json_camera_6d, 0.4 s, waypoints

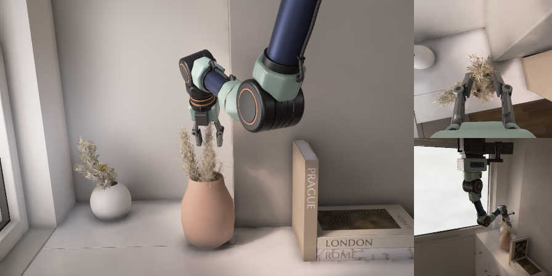R 6 5 1276, 12 73 67, 98 2 -20, 43. Base. Camera 630, -4 -96 -27
{"arm": {"position": [0.006, 0.005, 1.276], "rotation": [0.160, -0.681, 0.715, 0.980, 0.023, -0.198], "gripper": 0.043}, "base": [0.000, 0.000, 0.000]}

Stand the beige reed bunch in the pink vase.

{"arm": {"position": [0.004, 0.001, 1.266], "rotation": [0.157, -0.682, 0.714, 0.980, 0.019, -0.197], "gripper": 0.043}, "base": [0.000, 0.000, 0.000]}
